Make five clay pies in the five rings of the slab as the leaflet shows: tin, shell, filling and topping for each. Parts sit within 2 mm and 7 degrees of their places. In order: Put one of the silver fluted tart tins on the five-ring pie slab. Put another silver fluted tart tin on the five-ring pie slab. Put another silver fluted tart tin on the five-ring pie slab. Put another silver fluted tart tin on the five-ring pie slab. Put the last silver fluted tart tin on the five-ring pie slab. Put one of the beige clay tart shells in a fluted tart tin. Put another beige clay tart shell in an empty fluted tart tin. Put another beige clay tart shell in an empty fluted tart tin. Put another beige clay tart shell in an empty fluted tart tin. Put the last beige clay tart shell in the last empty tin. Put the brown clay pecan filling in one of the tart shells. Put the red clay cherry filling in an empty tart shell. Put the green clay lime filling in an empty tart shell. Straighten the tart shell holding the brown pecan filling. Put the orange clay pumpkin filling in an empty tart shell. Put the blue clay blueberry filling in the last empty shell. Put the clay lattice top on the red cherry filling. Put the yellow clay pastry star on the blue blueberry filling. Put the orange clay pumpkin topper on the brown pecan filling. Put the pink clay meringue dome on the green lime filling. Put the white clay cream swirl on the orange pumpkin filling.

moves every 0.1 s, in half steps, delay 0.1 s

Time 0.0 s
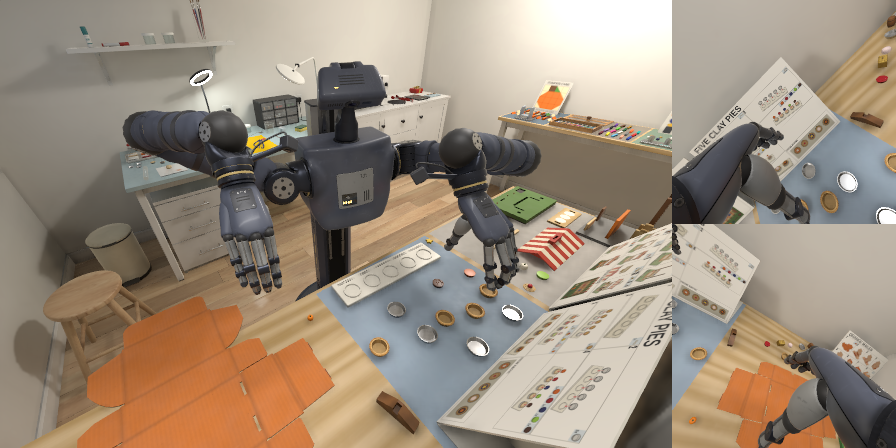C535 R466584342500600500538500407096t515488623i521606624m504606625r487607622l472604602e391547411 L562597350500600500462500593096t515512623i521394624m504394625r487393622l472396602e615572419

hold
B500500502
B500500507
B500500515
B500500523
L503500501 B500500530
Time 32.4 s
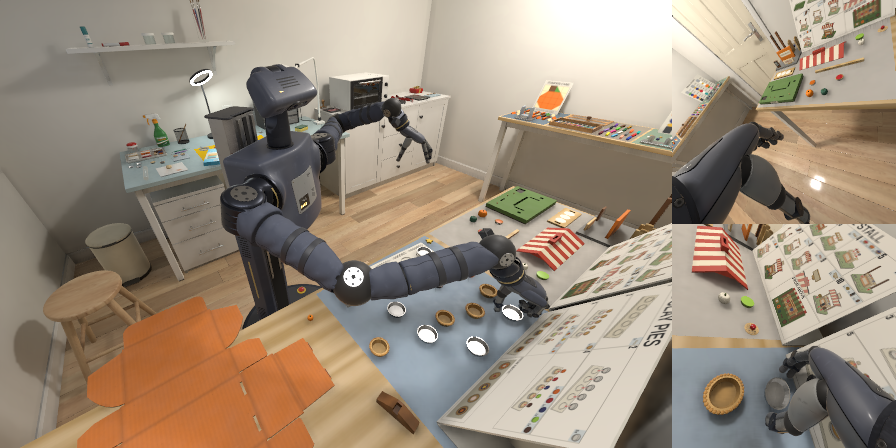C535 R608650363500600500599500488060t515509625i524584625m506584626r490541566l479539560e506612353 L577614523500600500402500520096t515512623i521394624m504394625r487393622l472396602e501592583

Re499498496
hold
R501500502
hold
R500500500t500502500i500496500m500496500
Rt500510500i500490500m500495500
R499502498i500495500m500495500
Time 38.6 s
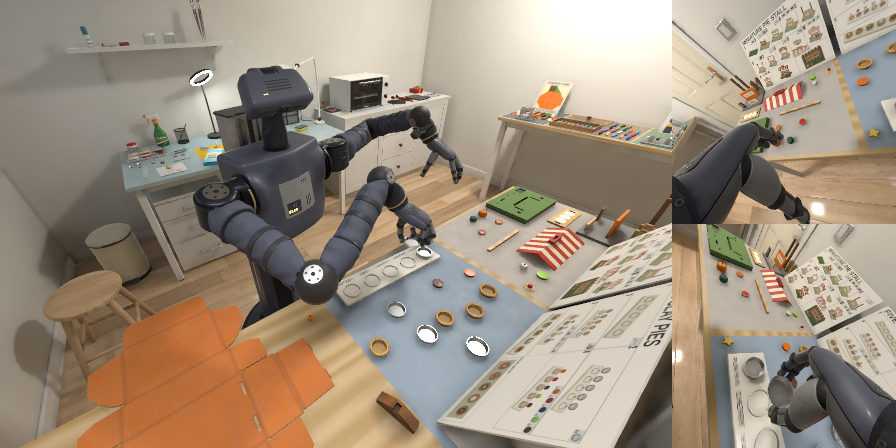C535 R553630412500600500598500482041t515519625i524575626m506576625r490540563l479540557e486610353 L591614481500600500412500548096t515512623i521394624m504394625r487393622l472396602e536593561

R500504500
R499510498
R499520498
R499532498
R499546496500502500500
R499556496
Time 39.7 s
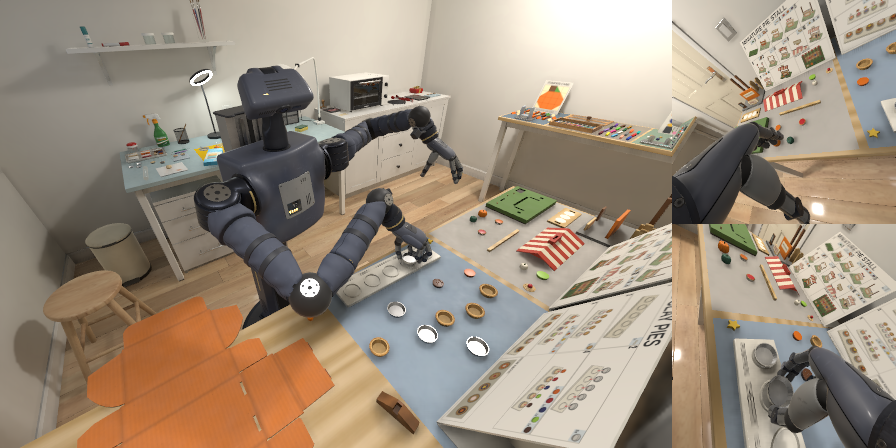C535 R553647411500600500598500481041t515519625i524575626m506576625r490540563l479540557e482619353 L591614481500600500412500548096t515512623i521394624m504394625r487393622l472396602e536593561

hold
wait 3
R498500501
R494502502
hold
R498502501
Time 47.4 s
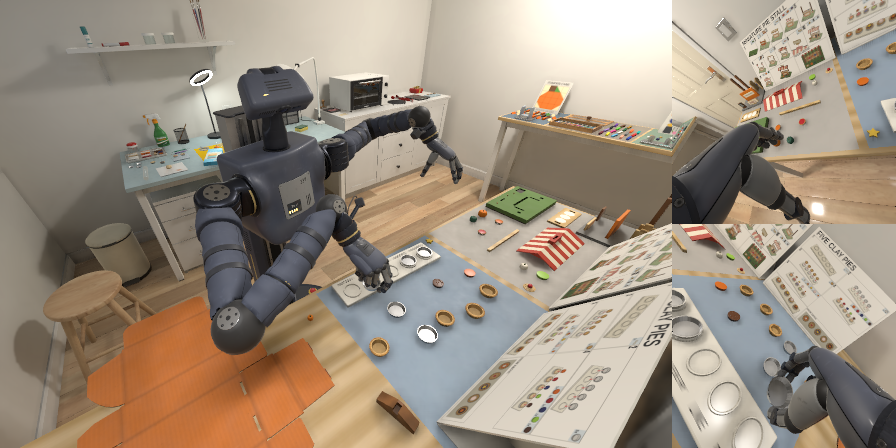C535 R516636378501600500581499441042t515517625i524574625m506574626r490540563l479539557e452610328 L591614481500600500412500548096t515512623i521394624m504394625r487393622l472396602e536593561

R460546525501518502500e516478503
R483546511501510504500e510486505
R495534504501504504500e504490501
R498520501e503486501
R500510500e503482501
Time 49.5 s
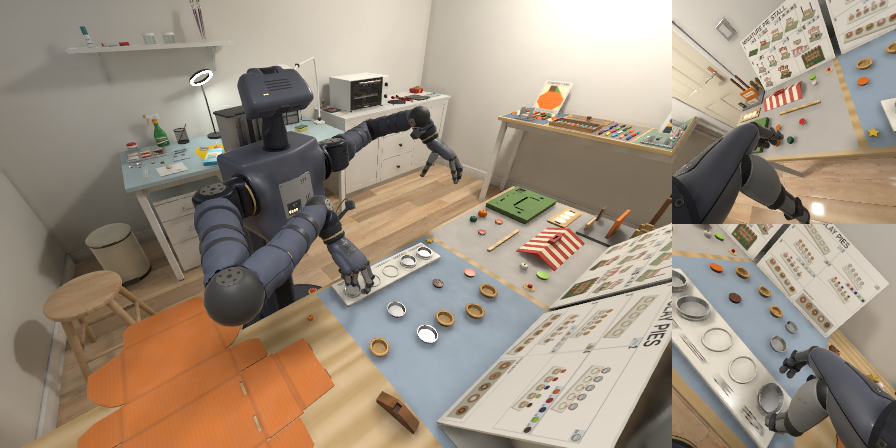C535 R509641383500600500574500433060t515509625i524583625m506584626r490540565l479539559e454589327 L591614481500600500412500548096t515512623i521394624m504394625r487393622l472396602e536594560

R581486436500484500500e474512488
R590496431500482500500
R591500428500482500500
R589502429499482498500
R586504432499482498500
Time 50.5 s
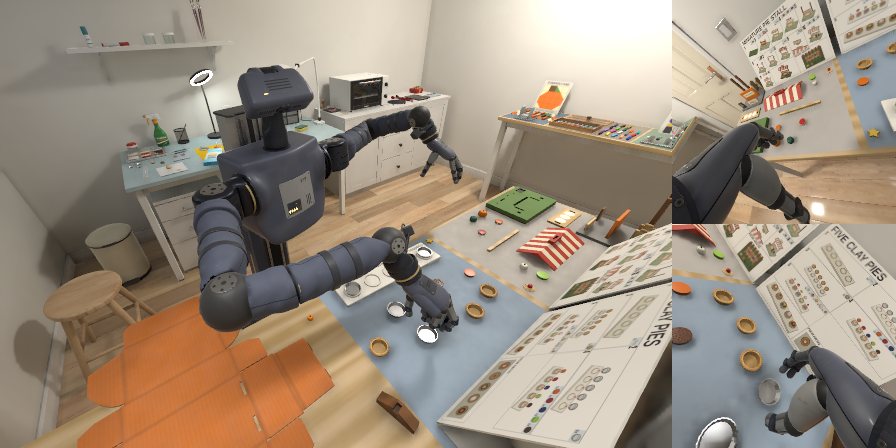C535 R549641351499600500590501457060t515509625i524583625m506584626r490540566l479539559e453593327 L591614481500600500412500548096t515512623i521394624m504394625r487393622l472396602e536593561

R503524497
hold
R501504502
hold
hold
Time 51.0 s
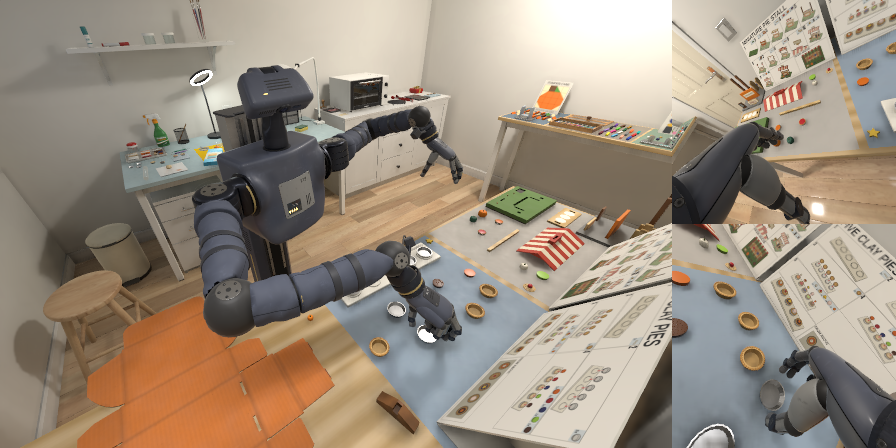C535 R550647349500600500591500460060t515509625i524583625m506584626r490540566l479539559e453596327 L591614481500600500412500548096t515512623i521394624m504394625r487393622l472396602e536593561

hold
R498516501t500508500i500494501m500491500
R499532503t500511500m500490500
R499530503i500495500m500494500
R500518500t500504500i500495500m500497500
R500506500t500500499i500498499m500498499
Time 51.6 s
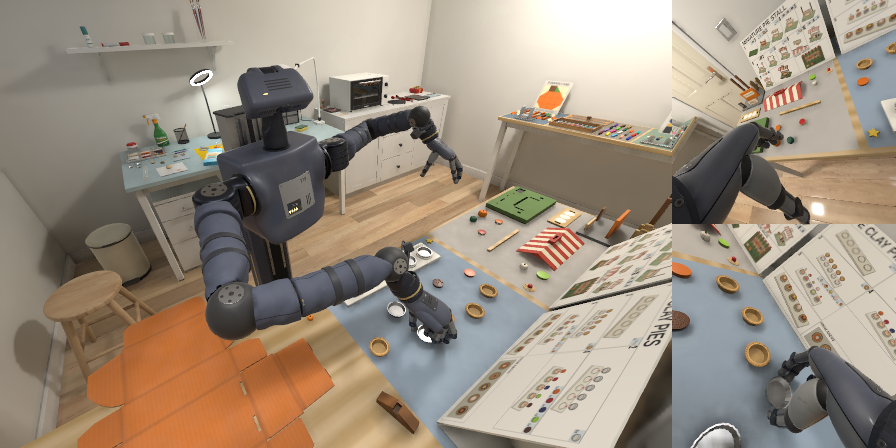C535 R550652350500600500591500460045t515517625i524578626m506576626r490540566l479539559e453599327 L591614481500600500412500548096t515512623i521394624m504394625r487393622l472396602e536593561

Rr500500499l500500499
Rt500502500i500498500m500497500r500500498l500500498
hold
Rm500498500r500500498
Rm500498500
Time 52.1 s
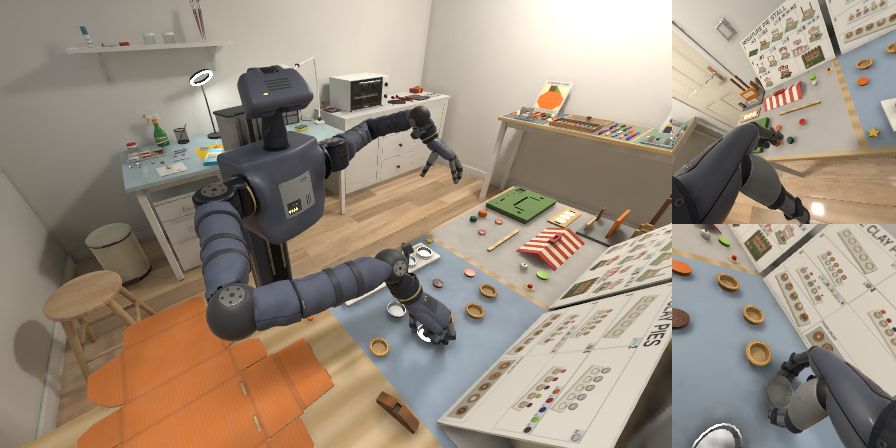C535 R550652350500600500591500460041t515518625i524575626m506574626r490540564l478539558e453599327 L591614481500600500412500548096t515512623i521394624m504394625r487393622l472396602e536593561

R500496500m500498499
R500488500
R500474500
R499462503e499474498
R495450515r500500501
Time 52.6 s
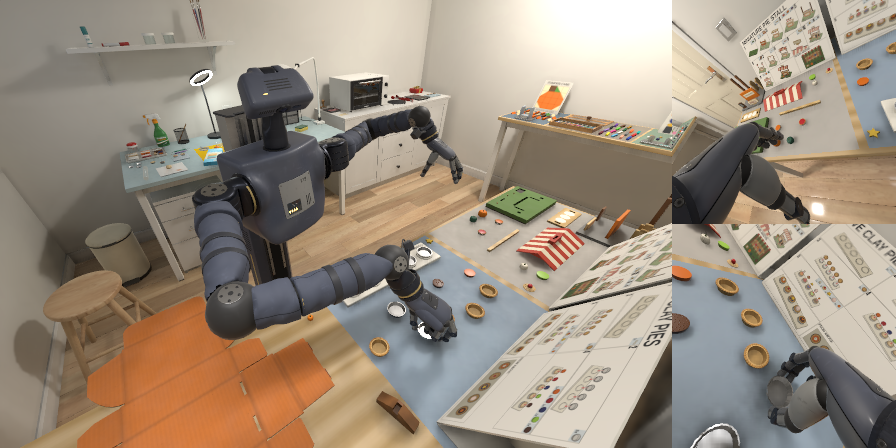C535 R550649350500600500591500460041t515517625i524574626m506573625r490540563l478539557e453598327 L591614481500600500412500548096t515512623i521394624m504394625r487393622l472396602e536593561

R491442533
R483450559
R478466580
R476482592e526484512
R476492596e534484517
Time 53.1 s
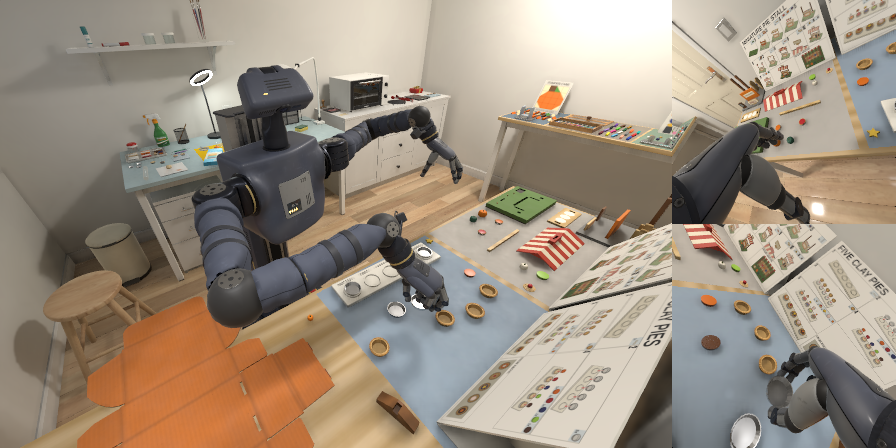C535 R546637364500600500591500460041t515517625i524574626m506573625r490540564l478539557e456591328 L591614481500600500412500548096t515512623i521394624m504394625r487393622l472396602e536593561

R474498597
R474502597
R475502594
R474508593
R479518582e546502532
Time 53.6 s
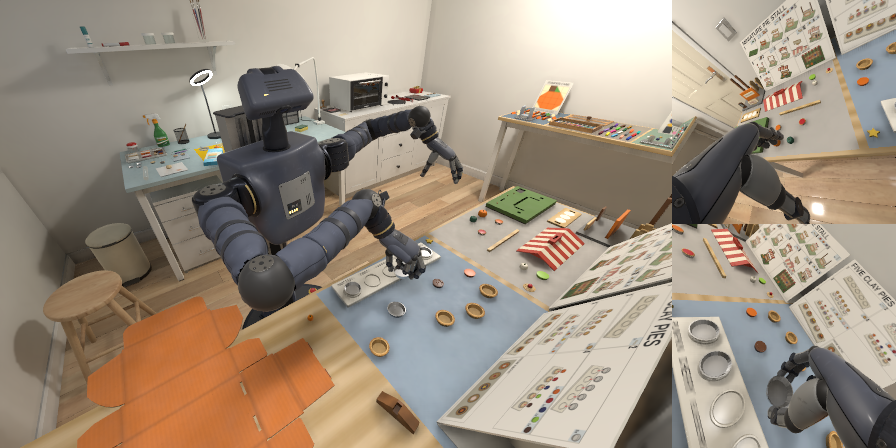C535 R540637390500600499591499459041t515517625i524574626m506573625r490540564l478539557e467589334 L591614481500600500412500548096t515512623i521394624m504394625r487393622l472396602e536594560

R482532566 Le498496501
R489538540
R494540519
R498532505
R500520500
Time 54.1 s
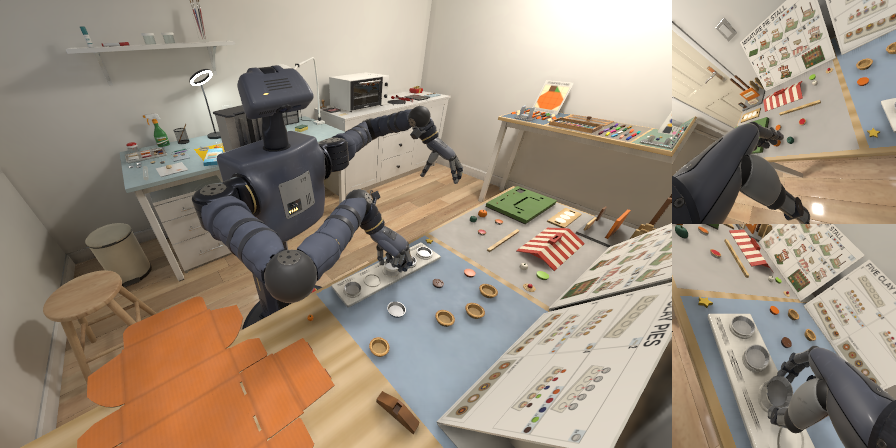C535 R537646402500600499591500460041t515517625i524574626m506573625r490540564l478539557e476593341 L591614481500600500412500548096t515512623i521394624m504394625r487393622l472396602e536593561

R502510499
hold
hold
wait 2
R497504499t500501500m500499500
R497506499t499500500i500499500m500499500
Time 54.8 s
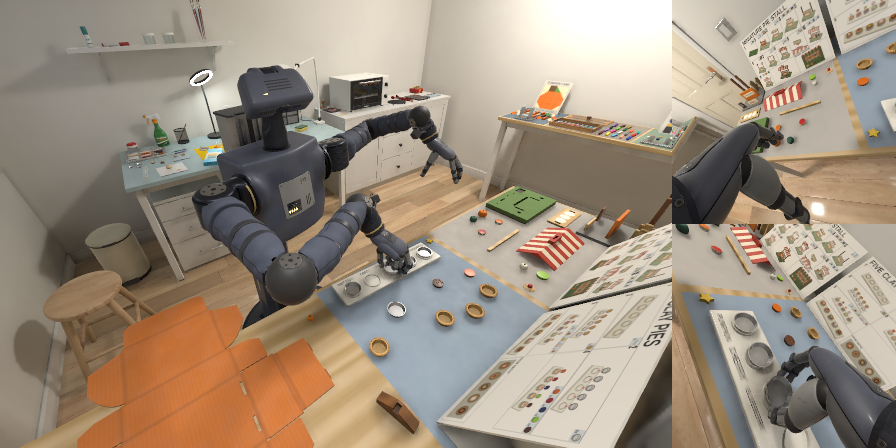C535 R537648402500600500591500460041t515517625i524574626m506573625r490540564l478539557e476595341 L591614481500600500412500548096t515512623i521394624m504394625r487393622l472396602e536593561

R498506501t500498500i500502500m500502500
R498502501t500497500i500503500m500503500
R498496501t500496500i500505500m500505500
R500488500t500492500i500509500m500509500l500500501
R500476500t501494500r500500501
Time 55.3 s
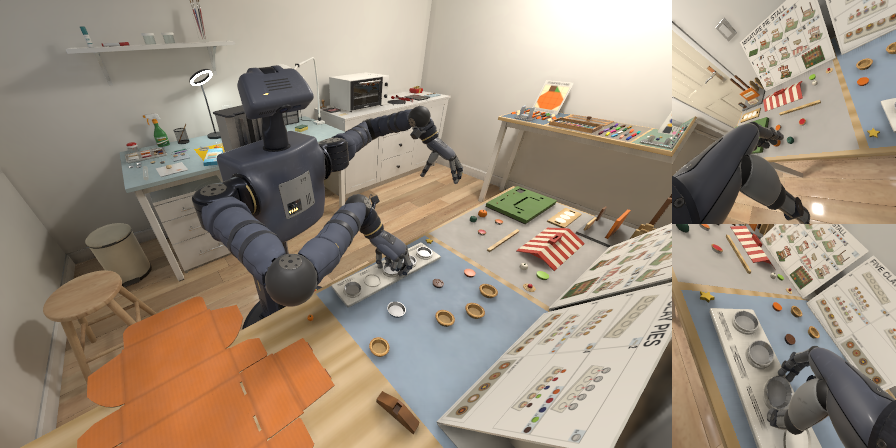C535 R537648402500600500591500460049t514514625i524578626m506578625r490540564l478539557e476595341 L591614481500600500412500548096t515512623i521394624m504394625r487393622l472396602e536593561

R501466496i500504500r500500502l500500501
R498458477l501500501
R497458456t500500499
R497470433
R497484416e433492452
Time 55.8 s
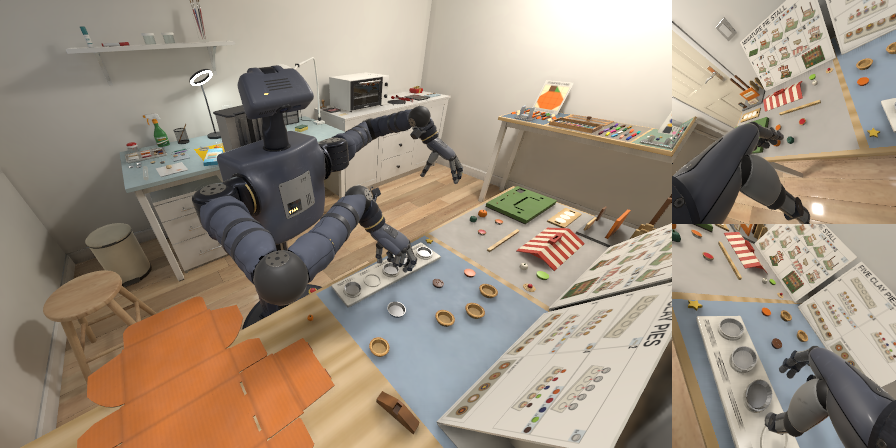C535 R537639396500600500592500460060t515509624i524584626m506584625r490540566l479539559e472591338 L591614481500600500412500548096t515512623i521394624m504394625r487393622l472396602e536593561

R496496408502500499500e428494456
R496506408e431506462
R496516419e437514468
R497526433
R499534456
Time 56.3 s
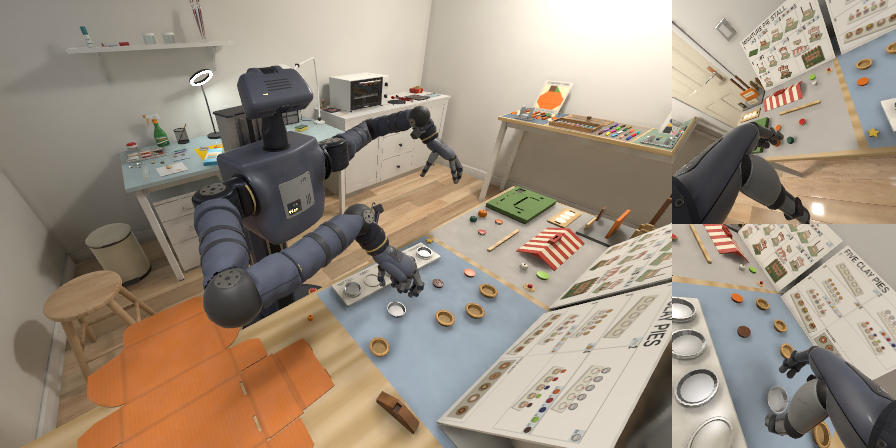C535 R535640373500600501592500460060t515509624i524584626m506584625r490540566l479539559e454591327 L591614481500600500412500548096t515512623i521394624m504394625r487393622l472396602e536593561

R499534475
R500528489
R499518496
R500508500
hold
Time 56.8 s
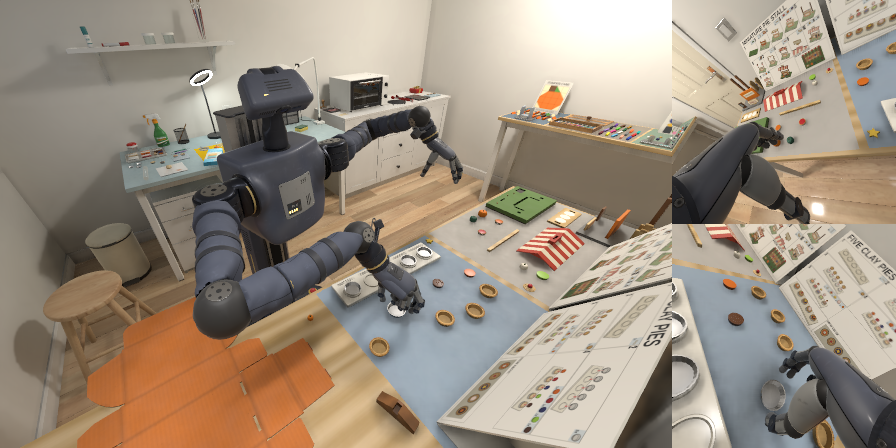C535 R535647368500600500592500460060t515509624i524584626m506584625r490540566l479539559e450595325 L591614481500600500412500548096t515512623i521394624m504394625r487393622l472396602e536593560

hold
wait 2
R498516501t500506501i500492500m500495500
R497530499i500490500
R499530498t500505500i500496500m500495500
R502518499t500504500i500496500m500495500
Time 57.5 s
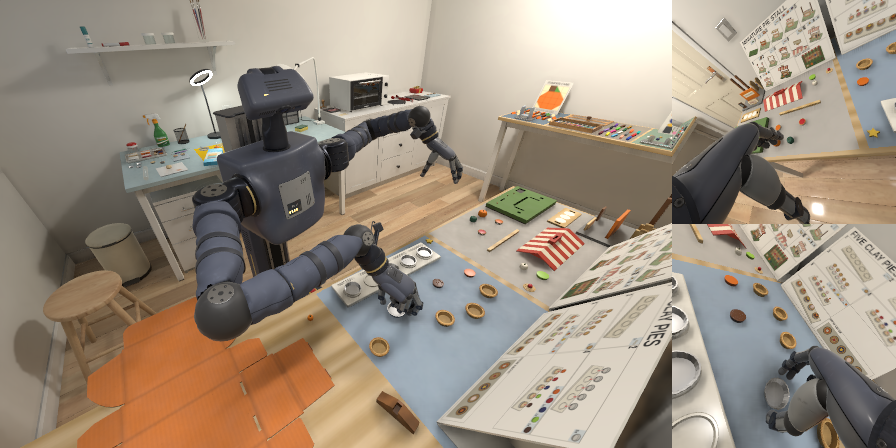C535 R535650368500600500592500460051t515513625i524578626m506580625r490540566l479539559e450597326 L591614481500600500412500548096t515512623i521394624m504394625r487393622l472396602e536593560

Rt500504500m500495500
Rt500504500
Rt500502500i500498500
Ri500498500r500500499l500500499
Rt500502500i500497500m500498500r500500498
Rt500503499
R497496499r500501498l500500499
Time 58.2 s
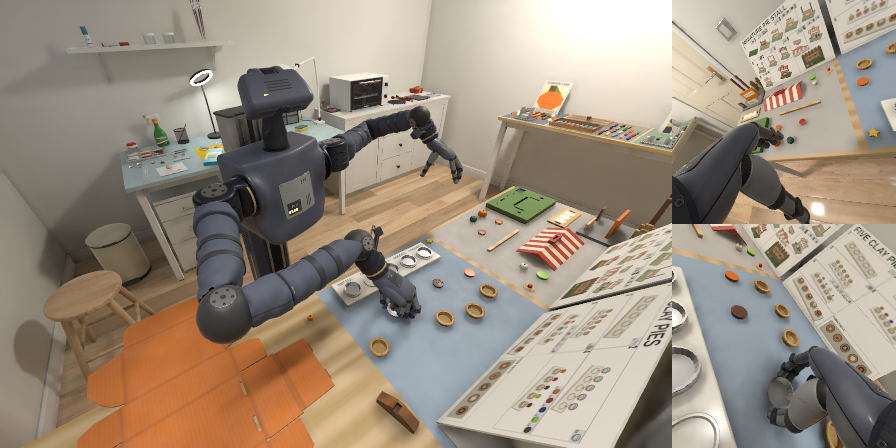C535 R535652368500600500592500460042t515517625i524573626m506575625r490540565l479539558e450599326 L591614481500600500412500548096t515512623i521394624m504394625r487393622l472396602e536593560

R497488499
R500472500t500502500
R498456505e502470499
R489446521e509462501
R479442542
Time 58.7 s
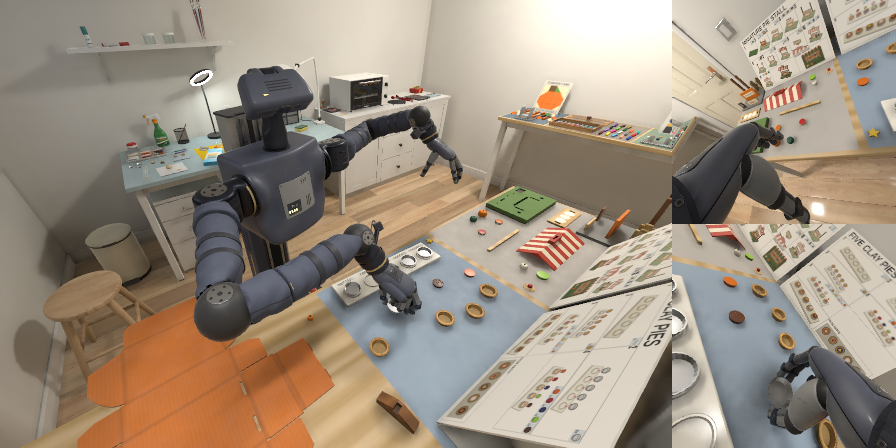C535 R535647368500600500592500460041t515517624i524573626m506574626r490541563l479539557e450596325 L591614480500600500412500548096t515512623i521394624m504394625r487393622l472396602e536593561

R463458569r500500501
R453480587
R453502586t500502500l500500501
R461520574e544502522
R475536548
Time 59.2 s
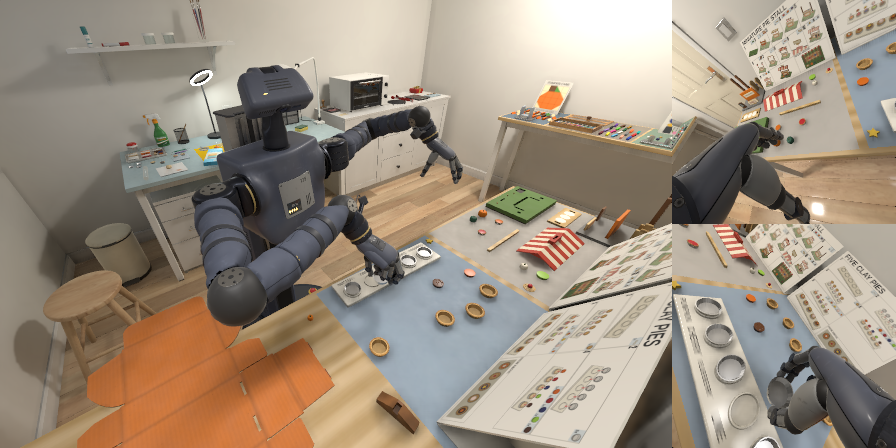C535 R526639386501600500591499460041t515517624i524573626m506574626r490541564l479539558e457591328 L591614481500600500412500548096t515512623i521394624m504394625r487393622l472396602e536593561

R487542524
R495534508t500502500r500499501
R498522501
R500510500
hold
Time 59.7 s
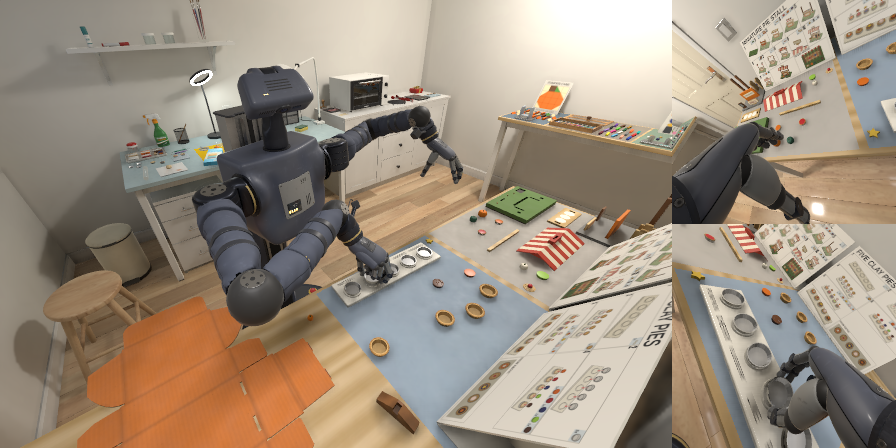C535 R522647393500600500591500460041t515517625i524573626m506574626r490540565l478539558e462595331 L591614481500600500412500548096t515512623i521394624m504394625r487393622l472396602e536593561

R500502500
hold
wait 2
R499504498t500501500i500499500
R499506498t500501500i500499500m500499500
Rt500498500i500502500m500502500
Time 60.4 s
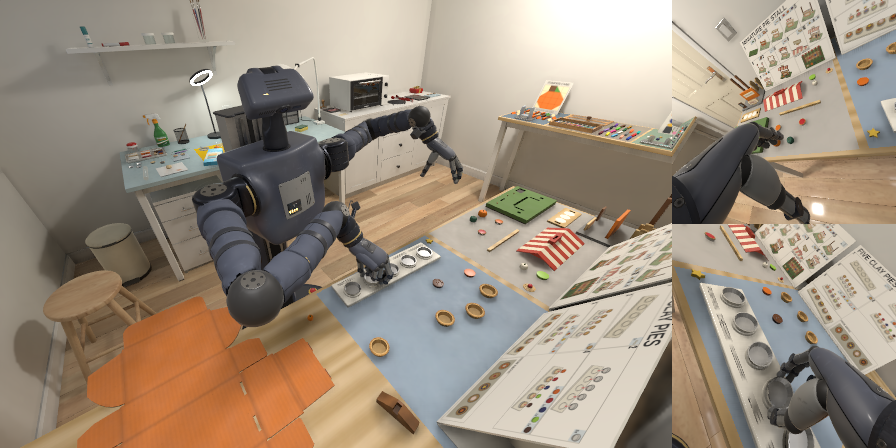C535 R522648393500600500592500460041t515517625i524573626m506574626r490540565l478539558e461596331 L591614481500600500412500548096t515512623i521394624m504394625r487393622l472396602e536593561

Rt500497500i500503500m500503500
R500496500t500496500i500505500m500505500
R500488500t500492500i500511500m500509500
R499474498t500495500r500500501l500500501
R500462494
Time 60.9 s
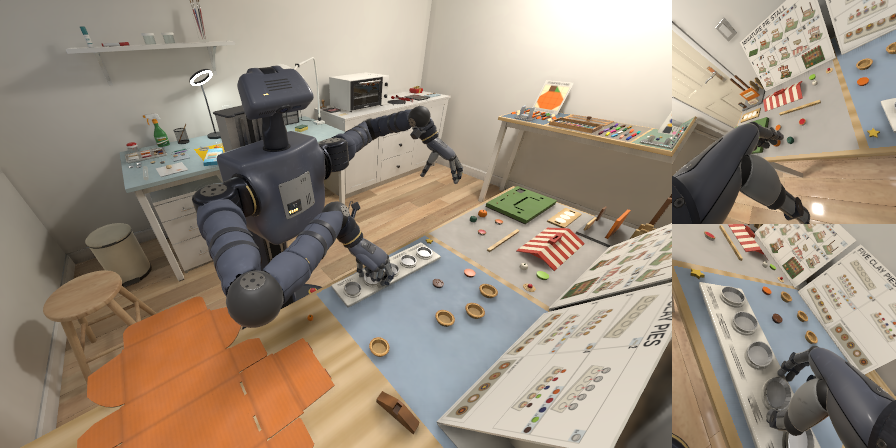C535 R522647393500600500591500460052t515512625i524579626m506580626r490540565l478539558e461595331 L591614481500600500412500548096t515512623i521394624m504394625r487393622l472396602e536593561

R500454472i500501499
R500456447
R498470420e424478466
R497484403
R496494395
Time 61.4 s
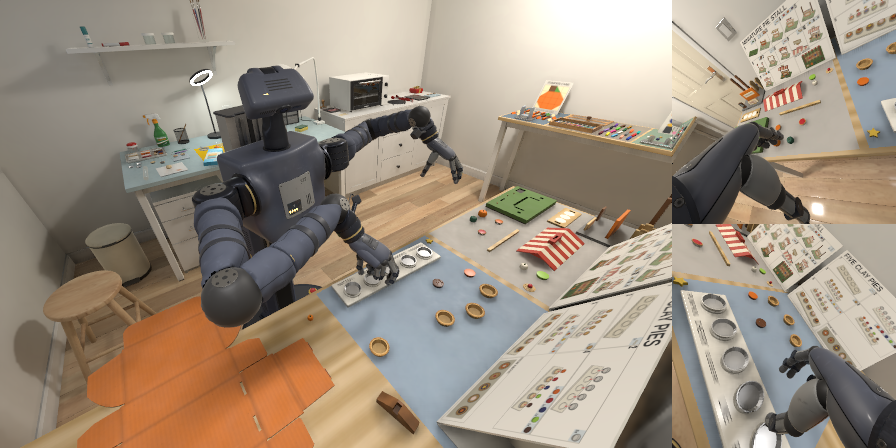C535 R522638383500600500592500460060t515509625i524584625m506584626r490540566l478539559e451590326 L591614481500600500412500548096t515512623i521394624m504394625r487393622l472396602e536593561

R498498394
R498502396
R499506398498500501500
R498514407
R499522422
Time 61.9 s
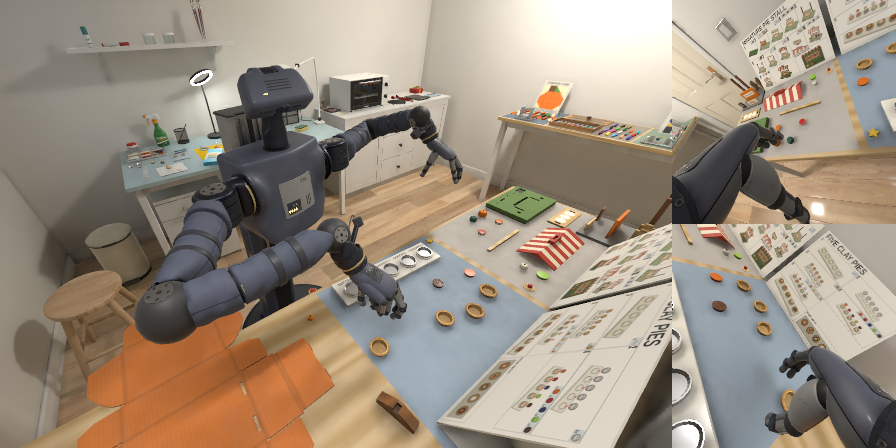C535 R521637355500600500592500460060t515509625i524584625m506584626r490540566l478539559e429591321 L591614481500600500412500548096t515512623i521394624m504394625r487393622l472396602e536593561

R499532445
R499536468e485510499
R499530485
R501518496
R500510500
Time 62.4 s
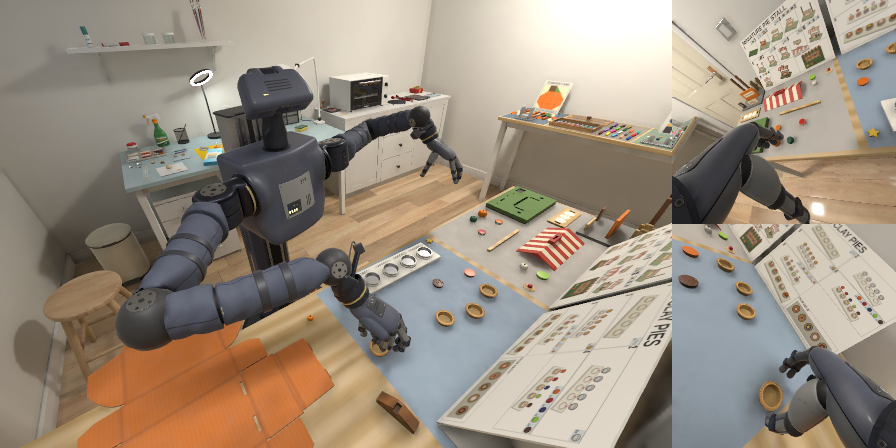C535 R520645342500600500592500460060t515509625i524584625m506584626r490540566l478539559e422594321 L591614481500600500412500548096t515512623i521394624m504394625r487393622l472396602e536593561

hold
hold
hold
hold
R498516501t500508500i500491500m500491500
R498530501t500502500i499498500m500499500
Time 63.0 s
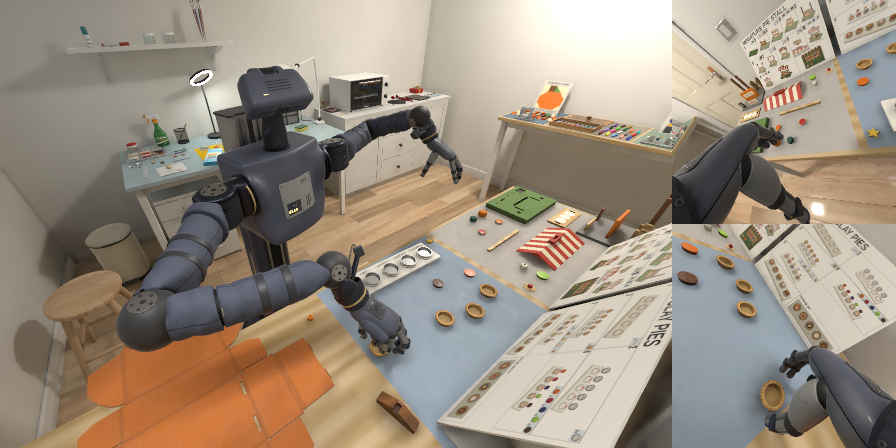C535 R520647342500600500592500460057t515510625i524582625m506582626r490540566l478539559e422596321 L591614481500600500412500548096t515512623i521394624m504394625r487393622l472396602e536593561

R498530501t500505499i499497500m500497499r500501498l501500498
R500518500t500504500i500495500m500495500r499500500l501500500
Ri500495500m500495500r500500501
Rt500504500i500495500m500495500r500500501
Rt500501500i500499500m500499500
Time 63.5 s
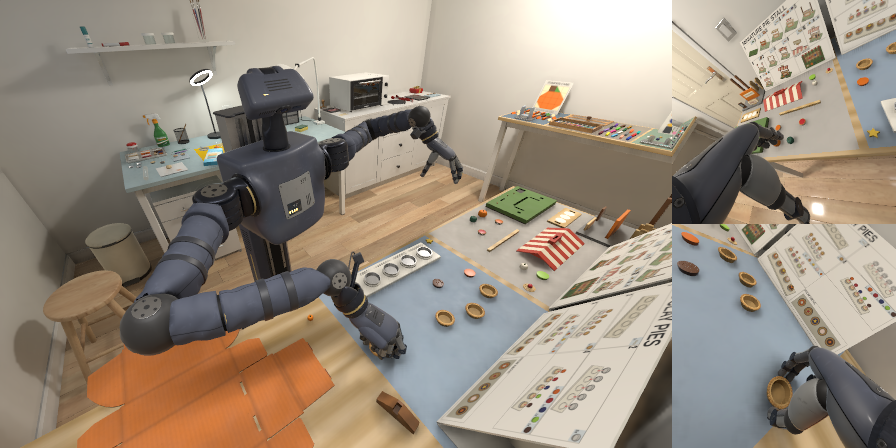C535 R520652342500600500592500460044t515516625i524575625m506576625r490540566l479539559e422598321 L591614481500600500412500548096t515512623i521394624m504394625r487393622l472396602e536593561

Rt500504499i500498500m500498499r500500498l500500499
R498496501r500500497l500500497
R498488501t500506500i500497500m500497500r500500497
R500476500m500497500r500500497l500500498
R499462503500502500500r500500497l500501498
R495450517500508500500r500501498
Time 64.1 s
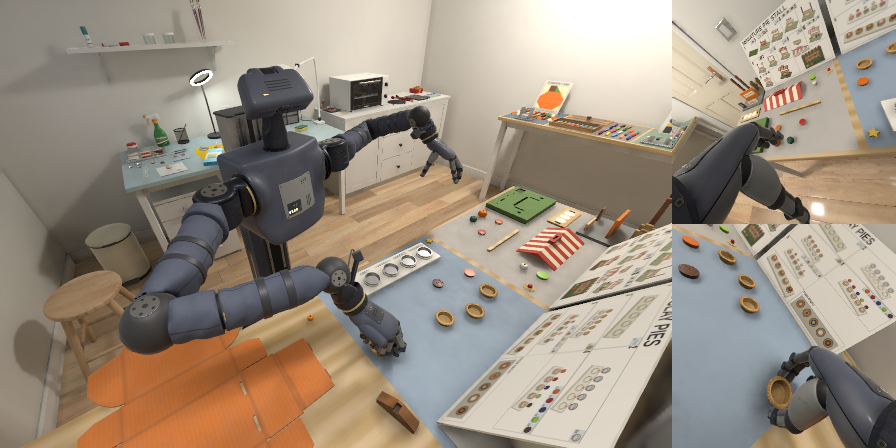C535 R520649342500600500592500460043t515517625i524575626m506575626r490540563l479539556e422597321 L591614481500600500412500548096t515512623i521394624m504394625r487393622l472396602e536593561

R489446534500512500500r500501498
R480456561500516500500e524470502
R474470580500518500500
R471486589501518502500
R470496594501518502500
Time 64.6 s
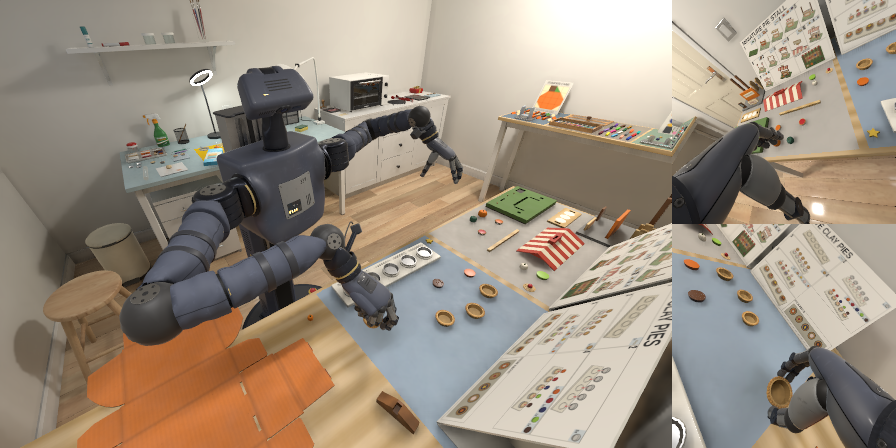C535 R516638354501600500586499449043t515517625i524575626m506575626r490541560l478540555e427591321 L591614481500600500412500548096t515512623i521394624m504394625r487393622l472396602e536593561

R470500594501520502500
R472504591500520500500
R473512582500518500500
R477522570501514502500e581502528
R485532546501510502500e557494522
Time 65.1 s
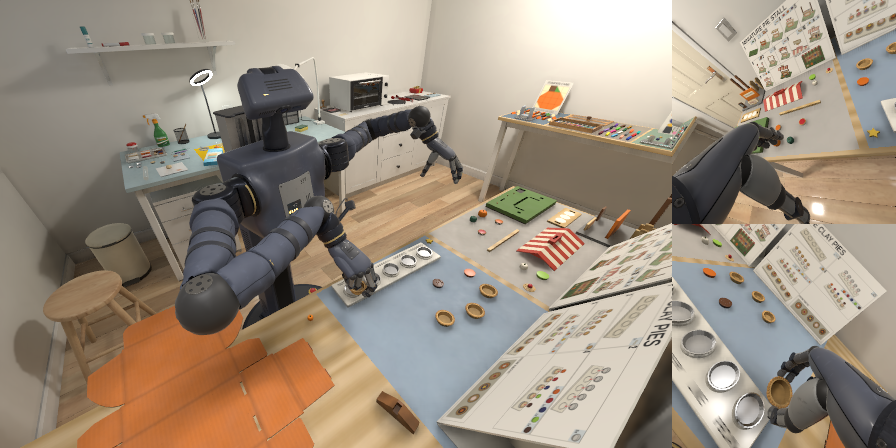C535 R509638378501600500576499435043t515517625i524575626m506575626r490541560l478540555e447590325 L591614481500600500412500548096t515512623i521394624m504394625r487393622l472396602e536593560

R493536522501506502500e530490512
R498530505e510498505 Le501498502
R500518500e503504501
R500508500500500500500
hold
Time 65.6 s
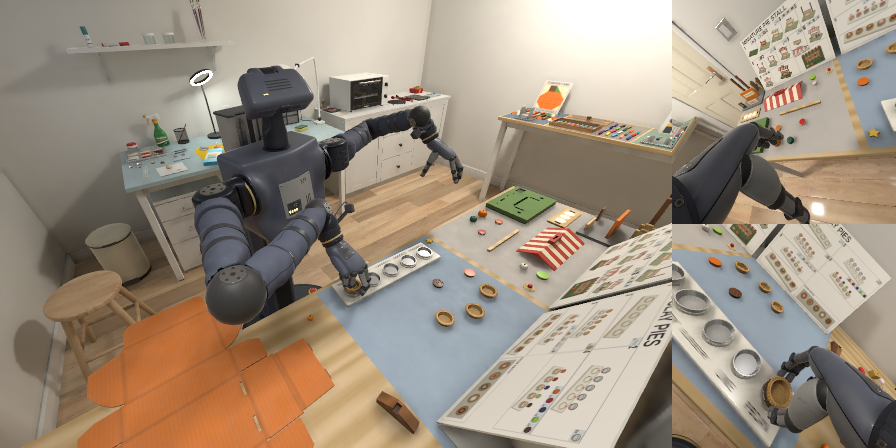C535 R507645384500600500573500431043t515517625i524575626m506575626r490541560l478540555e455590328 L591614481500600500412500548096t515512623i521394624m504394625r487393622l472396602e536593561

R500500500
hold
Rt501505499i499497499l500500499
hold
hold
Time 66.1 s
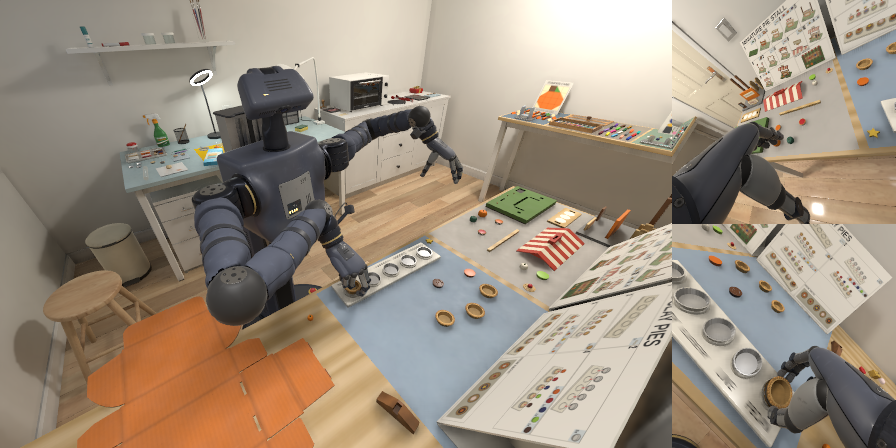C535 R507646384500600500573500431042t515517625i524574625m506575626r490541560l478540554e456590328 L591614481500600500412500548096t515512623i521394624m504394625r487393622l472396602e536593561

hold
R498506501t501504500i500498500
R498510501t500501500i500499500m500499500
R498508501t500499500i500501500m500501500
Rt500498500i500502500m500503500
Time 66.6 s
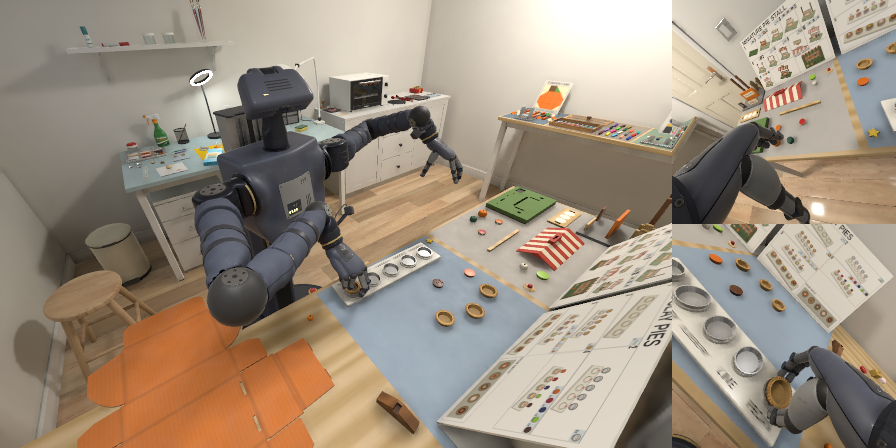C535 R507647384500600500573500431044t516516625i524575625m506575626r490541560l478540554e456591328 L591614481500600500412500548096t515512623i521394624m504394625r487393622l472396602e536593561

R500496500t500497500i500504500m500504500
R500488500t500496500i500505500m500505500
R500472500t500494500i500507500m500507500r500500502l500500502
R498458494500502500500r500499504l500500503
R492448473500504500500r500499505
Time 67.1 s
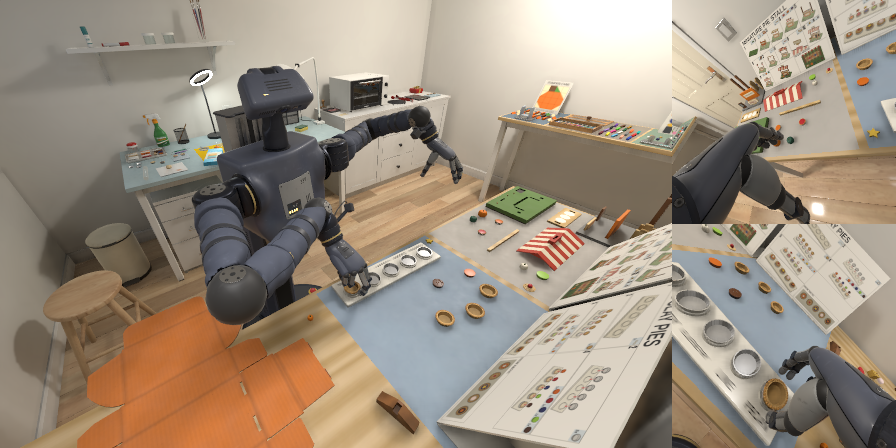C535 R507643384500600500572500431057t515511625i524582625m506583626r490541561l478540555e456590328 L591614481500600500412500548096t515512623i521394624m504394625r487393622l472396602e536593561

R485448448500504500500t500499500r500499503
R479462420500506500500i500501500r500500502l500500502e398476467
R474480401500506500500l501499503
R471494391500506500500
R470498390500506500500r500500501
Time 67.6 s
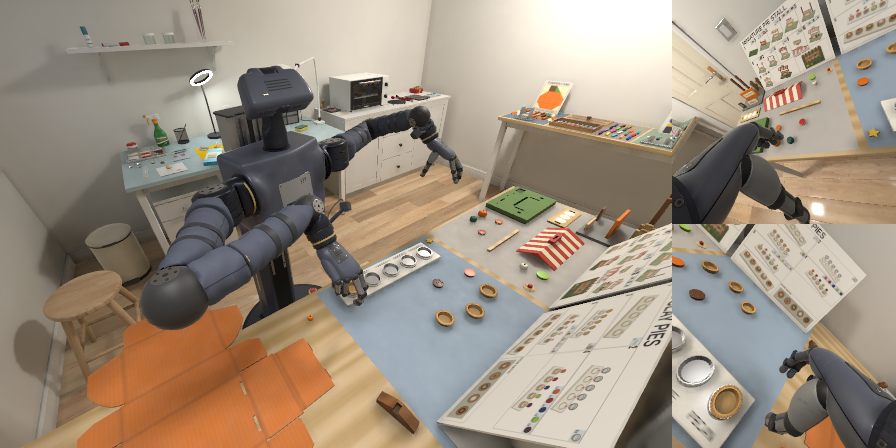C535 R502634366500600500569500428060t515509625i524584625m506584626r490540565l479540559e435584322 L591614481500600500413500548096t515512623i521394624m504394625r487393622l472396602e536593561

R471500391500508500500
R471500391499508498500
R471500391499506498500e403510514
R471500391498506501500e416506516
R471500391498508501500e432508517
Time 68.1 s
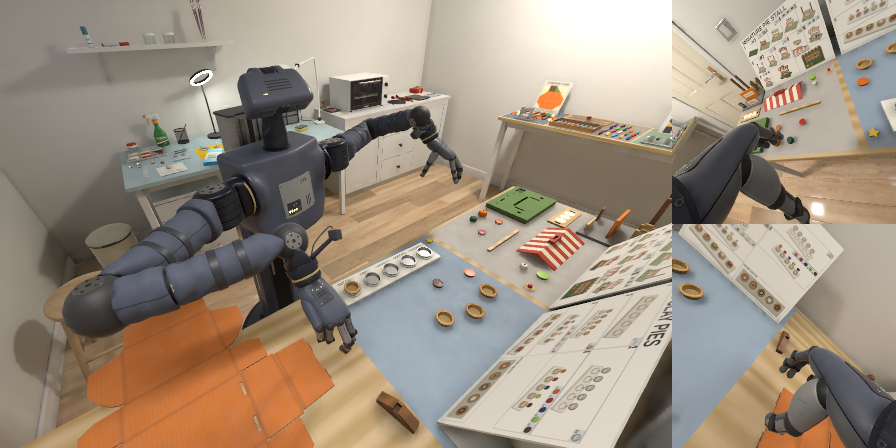C535 R493634337500600500565500424060t515509625i524584625m506584626r490540566l479539560e404588323 L591614481500600500412500548096t515512623i521394624m504394625r487393622l472396602e536593561

R471500391500508500500e440508518
R471500391499508498500
R471500391499506498500
R471498391500506500500
R471498391498508501500
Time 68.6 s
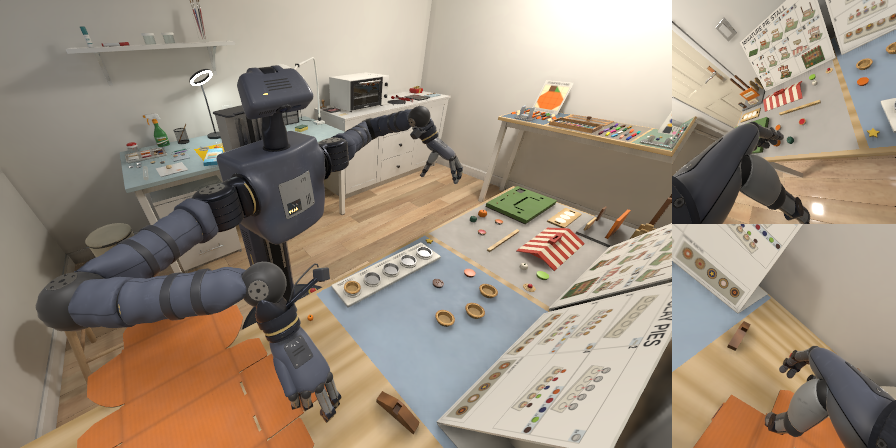C535 R485634308500600501560500420060t515509625i524584625m506584626r490540566l479539560e390590327 L591614481500600500412500548096t515512623i521394624m504394625r487393622l472396602e536593561

R471500391498508501500
R471502391500506500500
R471504391499506498500
R472508395497508499500
R477522408e515498494
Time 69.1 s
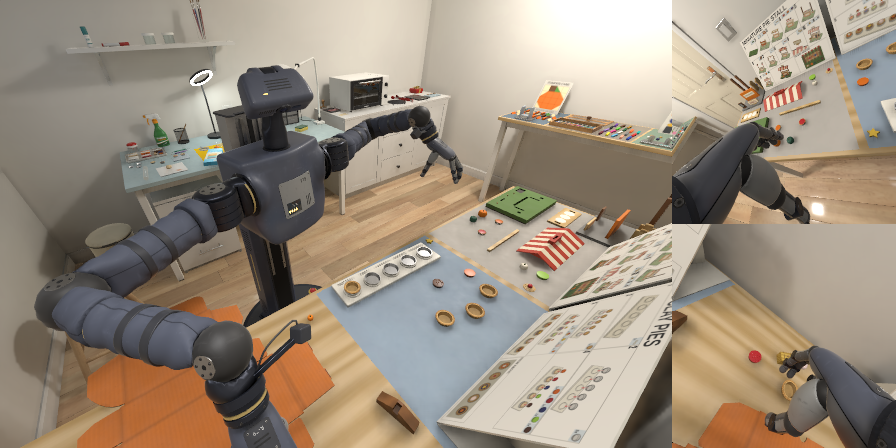C535 R476635276500600501554501416060t515509625i524584625m506584626r490540566l479539560e388592328 L591614481500600500412500548096t515512623i521394624m504394625r487393622l472396602e536593561

R481536426498506501500
R487544452
R493546475500504500500
R498534490
R501522497
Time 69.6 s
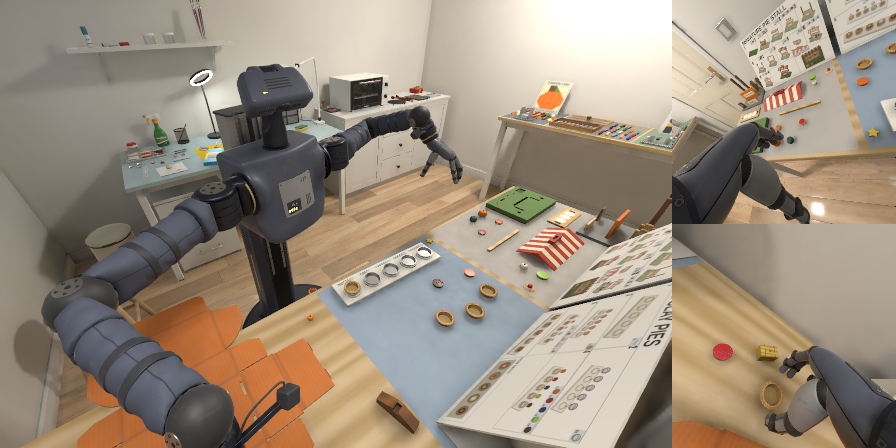C535 R472645264500600501551501414060t515509625i524584625m506584626r490540566l479539560e391593327 L591614481500600500412500548096t515512623i521394624m504394625r487393622l472396602e536592561

R500510500
R500504500
hold
hold
hold
R499516498t500508500i500491500m500491500
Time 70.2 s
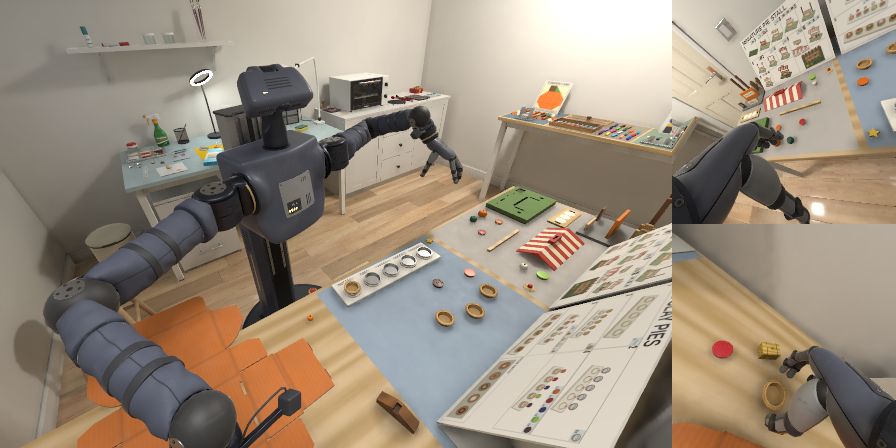C535 R472646264500600500551501414060t515509625i524584625m506584626r490540566l479539560e391593327 L591614481500600500412500548096t515512623i521394624m504394625r487393622l472396602e536592561

R497530497t500502500i500499500m500499500
R497528499t500505500i500497500m500497499r500501498l500500498
R500516500t500504500i500495500m500494500r499500500l500499500
R500506500i500495500m500495500
Rt500504500i500495500m500495500r500500501l500500501
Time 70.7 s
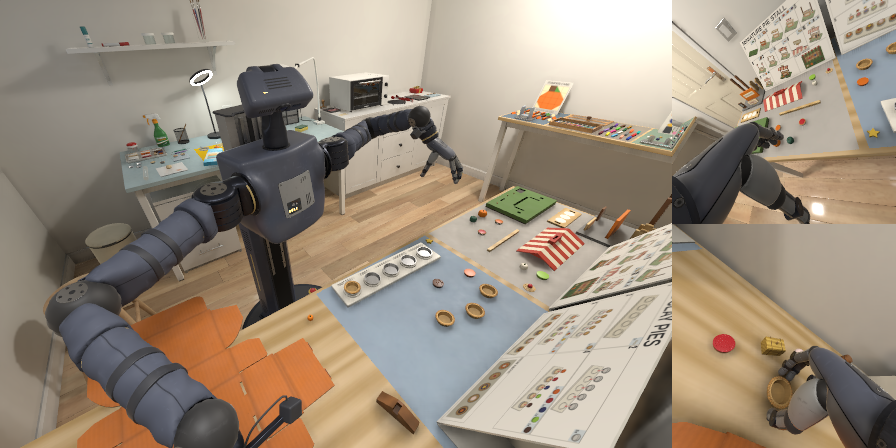C535 R472652264500600501551501414046t515516625i524577625m506577625r490540565l479539559e391594327 L591614480500600500412500548096t515512623i521394624m504394625r487393622l472396602e536592561

Rt500501500i500499500m500499500
Rt500504499i500498500m500497499r500500498l500501498
R500496500r500500497
R500488500t500506499i500497500m500496499r500500497l501500497
R500472500r500500497l501500498
R501458504499498498500l500500498
